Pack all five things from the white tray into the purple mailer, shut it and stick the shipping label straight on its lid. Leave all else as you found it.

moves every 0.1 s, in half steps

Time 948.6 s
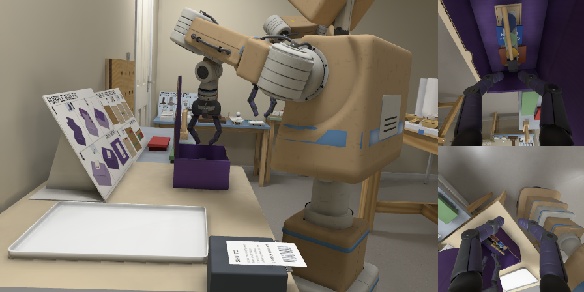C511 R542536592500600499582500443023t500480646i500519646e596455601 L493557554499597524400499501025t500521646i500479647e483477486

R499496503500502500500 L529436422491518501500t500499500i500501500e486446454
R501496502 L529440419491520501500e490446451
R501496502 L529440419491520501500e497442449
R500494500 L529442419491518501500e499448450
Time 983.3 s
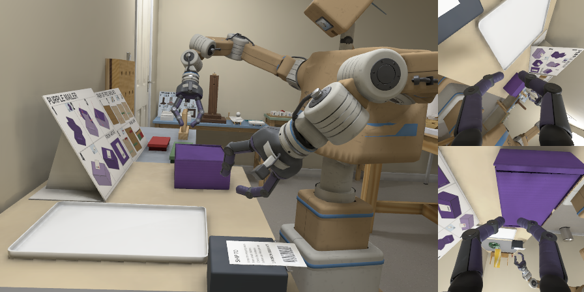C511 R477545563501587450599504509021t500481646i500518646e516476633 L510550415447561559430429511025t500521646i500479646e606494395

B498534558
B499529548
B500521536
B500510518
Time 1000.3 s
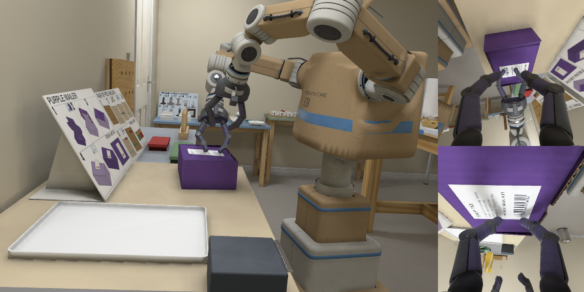C511 R500562544502587450599504511030t500476646i500523647e513485631 L505539517481588543402485489036t500526646i500474647e557470446

R434482492t500499500
R427494492
R464508498
R494514502
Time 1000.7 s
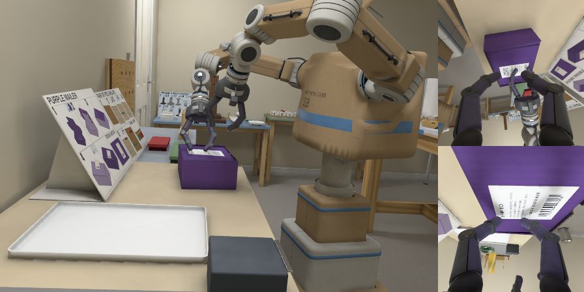C511 R488562543503587450599503512031t500476646i500523647e512485626 L505539517481588543402485489036t500526646i500474647e557470446

R504512502
R503500501t500499500i500502500
R503486501
R502464513t500497500i500503500
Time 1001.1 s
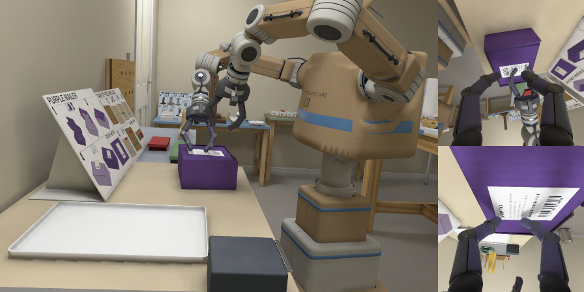C511 R488561543503587450599504512033t500475646i500525647e512486626 L505539517481588543402485489036t500526646i500474647e557470446

R499438537t500498500e513462533
R499432562i500501500e520456550
R502442577
R502450584
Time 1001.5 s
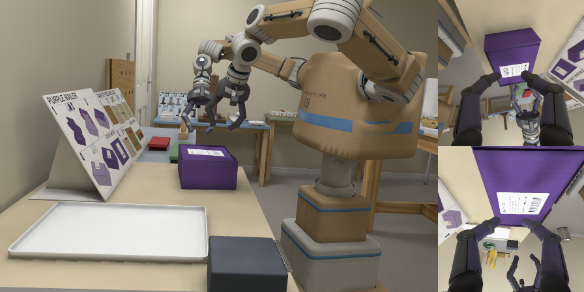C511 R488548557502586450599504511036t500473646i500526647e516478638 L506539517481588543402485489036t500526646i500474647e557470446

R502454588
R502456588
R502454588
R503464568
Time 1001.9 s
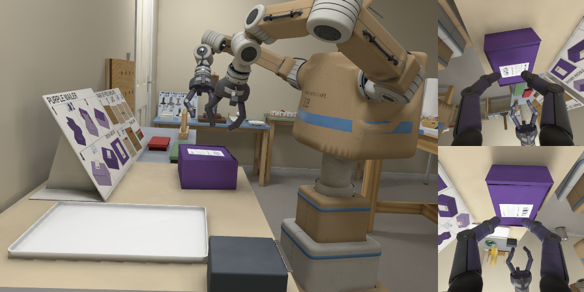C511 R488539575502586449599504511036t500473646i500526647e524474653 L505539517481588543402485489036t500526646i500474647e557470446

R503484529
hold
hold
hold
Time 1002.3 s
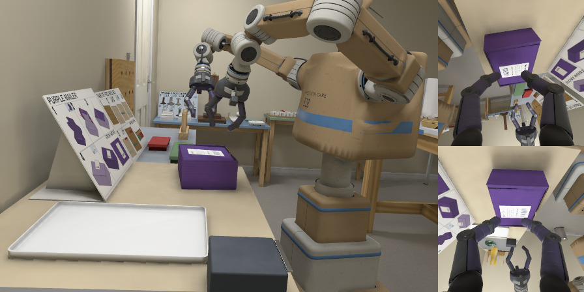C511 R488538578502586450599504511036t500473646i500526647e525473655 L505539517481588543402485489036t500526646i500474647e557470446

R504496499
hold
hold
hold
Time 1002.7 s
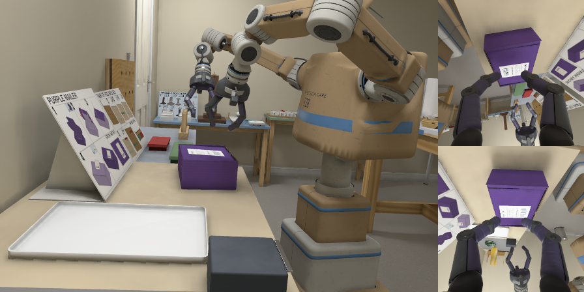C511 R488538578502587450599504511036t500473646i500526647e525473655 L505539517481588543402485489036t500526646i500474647e557470446

hold
hold
hold
hold
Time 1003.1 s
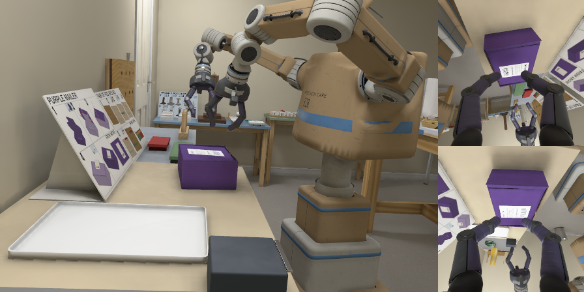C511 R488538578502587450599504511036t500473646i500526647e525473655 L505539517481588543402485489036t500526646i500474647e557470446

done
